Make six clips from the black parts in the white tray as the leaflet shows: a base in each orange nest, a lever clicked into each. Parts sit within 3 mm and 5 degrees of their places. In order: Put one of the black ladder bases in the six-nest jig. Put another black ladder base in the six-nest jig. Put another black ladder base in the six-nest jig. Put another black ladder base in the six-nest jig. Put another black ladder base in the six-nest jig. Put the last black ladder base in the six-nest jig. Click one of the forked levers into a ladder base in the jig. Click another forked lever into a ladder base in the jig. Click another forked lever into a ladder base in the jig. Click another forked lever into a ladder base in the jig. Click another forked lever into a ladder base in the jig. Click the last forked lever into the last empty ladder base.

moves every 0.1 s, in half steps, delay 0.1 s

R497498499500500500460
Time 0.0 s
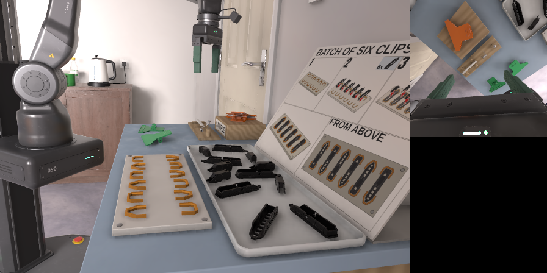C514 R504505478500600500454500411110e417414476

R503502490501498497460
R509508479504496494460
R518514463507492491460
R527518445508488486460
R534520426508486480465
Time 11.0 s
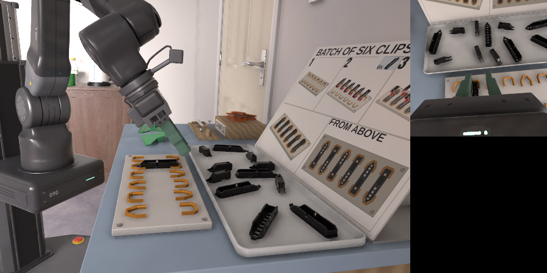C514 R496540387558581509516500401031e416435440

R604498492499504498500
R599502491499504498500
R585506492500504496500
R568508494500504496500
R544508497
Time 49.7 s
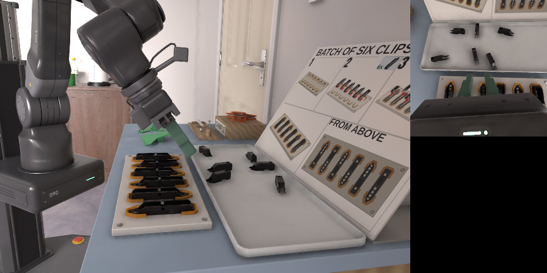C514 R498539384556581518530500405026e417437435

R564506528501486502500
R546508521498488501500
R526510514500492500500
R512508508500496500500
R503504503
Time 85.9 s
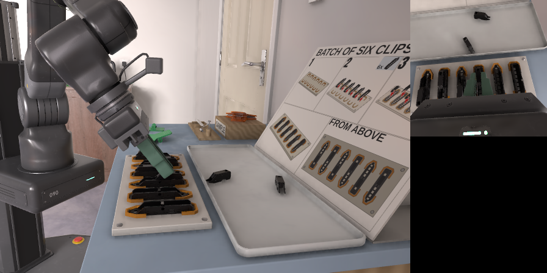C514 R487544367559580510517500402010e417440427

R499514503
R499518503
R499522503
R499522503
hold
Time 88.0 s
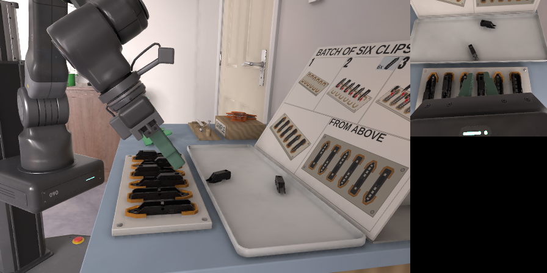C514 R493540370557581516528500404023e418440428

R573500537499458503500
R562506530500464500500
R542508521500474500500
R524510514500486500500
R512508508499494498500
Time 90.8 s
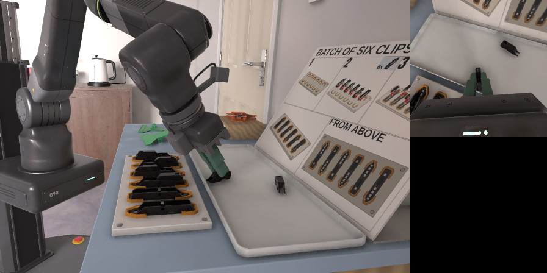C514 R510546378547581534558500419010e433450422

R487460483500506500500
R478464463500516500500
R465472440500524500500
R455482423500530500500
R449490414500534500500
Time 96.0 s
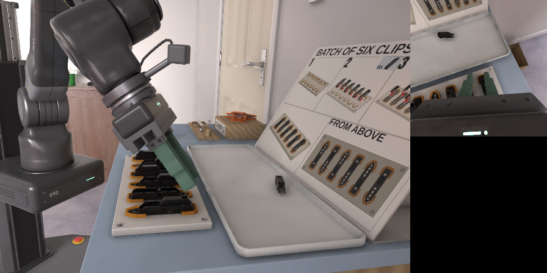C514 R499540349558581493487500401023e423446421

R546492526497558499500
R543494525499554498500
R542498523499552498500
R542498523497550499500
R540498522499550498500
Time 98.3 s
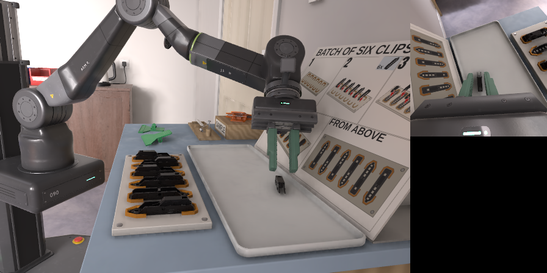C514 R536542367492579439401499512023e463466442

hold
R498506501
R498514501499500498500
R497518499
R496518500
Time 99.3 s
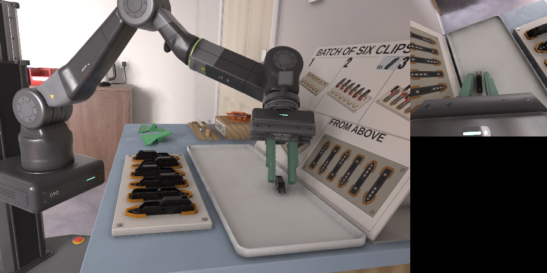C514 R536547367493579439401500512023e464467442

hold
R498498501500500500477
hold
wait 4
R498490501
R498476501
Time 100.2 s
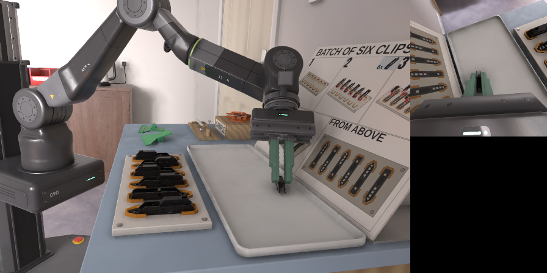C514 R536547367493579439401500512010e464467442

R493468498500494500500
R482468496500482500500
R465472492500466500500
R451478488500450500500
R441484485500440500500
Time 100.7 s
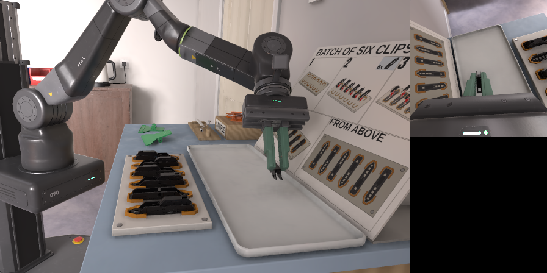C514 R532540366501579439400500497010e456459442

R437488485502434499500
R438492487502436499500
R444496487500442500500
R449498489500446500500
R453496488500452500500
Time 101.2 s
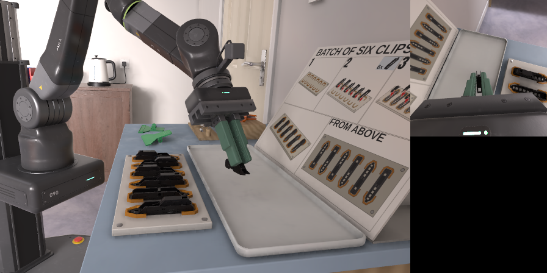C514 R516537362535579450418500442010e434443441

R455496489500456500500
R456498491501456502500
R454500491501452502500
R454502491501450502500
R454500491500446500500
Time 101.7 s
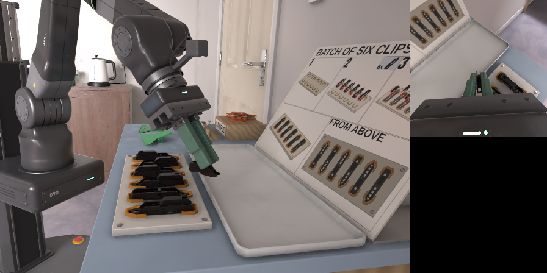C514 R503537359553579470451500413010e423439437

R447502490500440500500
R443504489500438500500
R447506490500444500500
R457508492500454500500
R473510495500470500500
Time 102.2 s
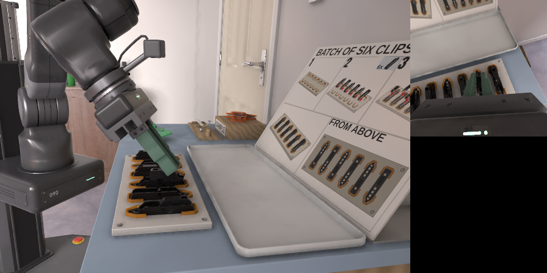C514 R489538355561579501502500400010e417441425

R485508499500484500500
R492504503
R496500501500498500500
hold
hold
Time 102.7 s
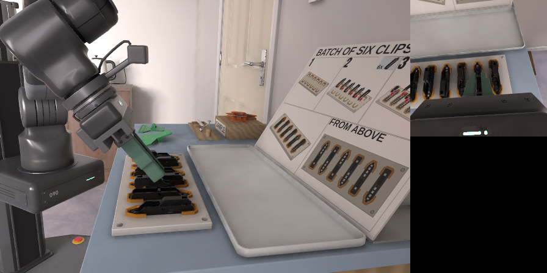C514 R485540355561579511518500402010e416443420

hold
hold
R500498504
R500498506
hold
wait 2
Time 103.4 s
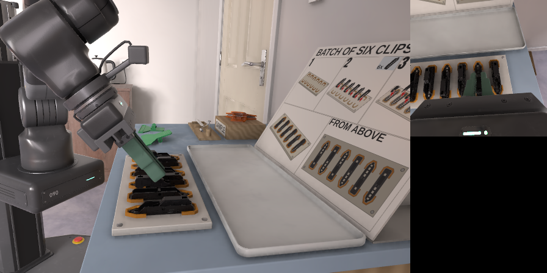C514 R485540355561579511518500402010e416443420

R500502504501500502500
R500508504
R501508504
R501506502
R500504504
R498502505
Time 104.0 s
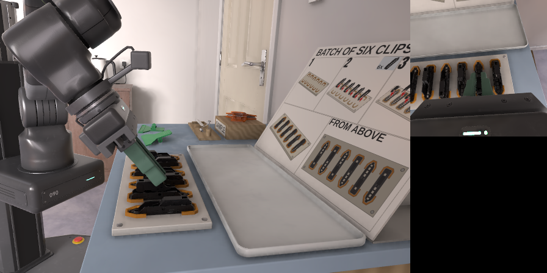C514 R486542355560579512518501402010e417444420

R498500505
hold
R499502503
R498504501
R499504503
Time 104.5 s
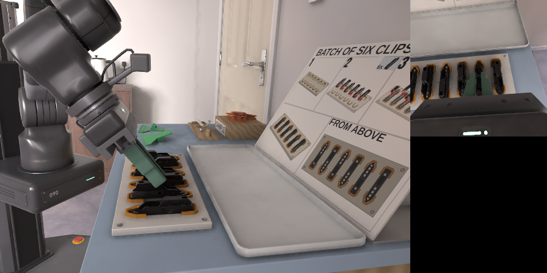C514 R485543356560579511518500402010e417444420

hold
hold
R501506502
R501514502
R500518504
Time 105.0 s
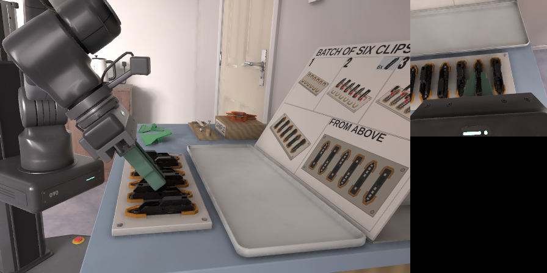C514 R485544355560579511518500402010e417444419

R500522504
R500522504
R500520504
R500514504
R500508504
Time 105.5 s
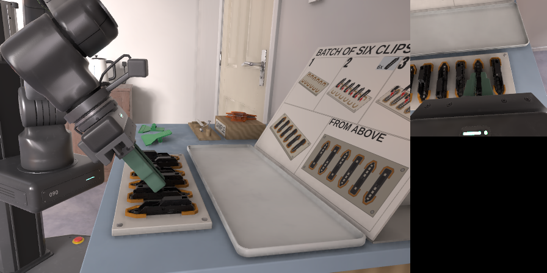C514 R485545355561578511518499402010e417445419

R500504504
R501500504
hold
R500500504
hold
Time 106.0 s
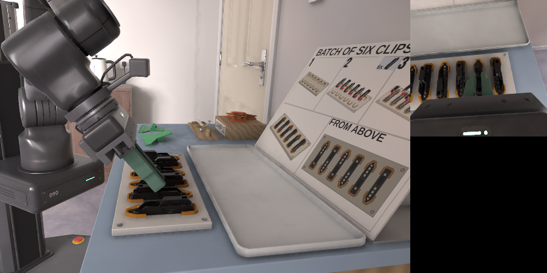C514 R485545355560579511518500402010e417445419

hold
R500500504500500500530
hold
hold
hold
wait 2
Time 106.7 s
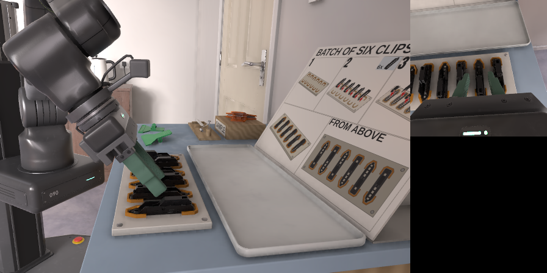C514 R486545356560579511518500402040e417444419

R499490503
R499476503
R496460501
R494444502
R480436503499500503500
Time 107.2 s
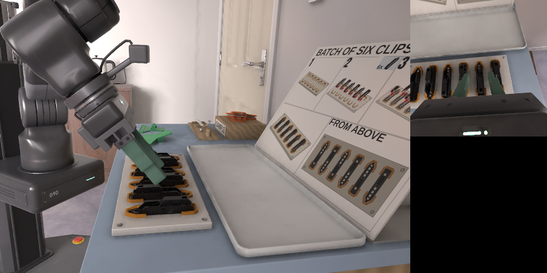C514 R485539356560579511518500402040e416443421

R462436506500500504500
R450450508500500504500
R448474509500500504500
R455492506500500504500
R470500505499500503500
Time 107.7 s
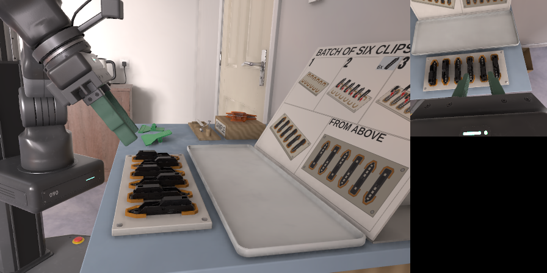C514 R474526357557581511518500402040e409437428

R484502504
R494500502
hold
hold
hold
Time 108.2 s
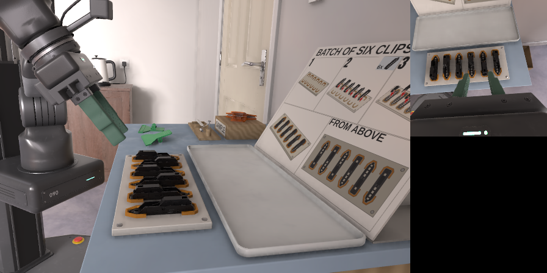C514 R471527357557582510518500402040e407436429

hold
hold
hold
hold
hold
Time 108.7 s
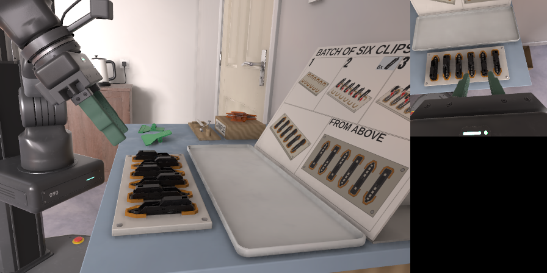C514 R471527357557582510518500402040e407436429

done
